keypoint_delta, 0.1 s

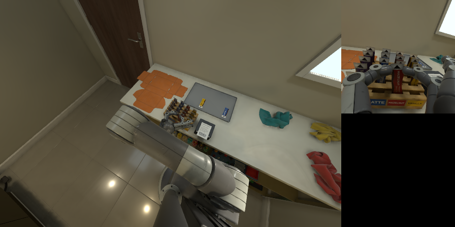R 60 719 402, 66 0 75, 74 -15 -65, 23, tips 0 -26 158, 30 113 165, 0 20 160, -30 115 165. Base. Camera 1658, 0 87 50, 100 0 0

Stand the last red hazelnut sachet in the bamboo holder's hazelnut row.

R506507495511502490489510509t500501499i500501500m500497499r500504497 B500500500
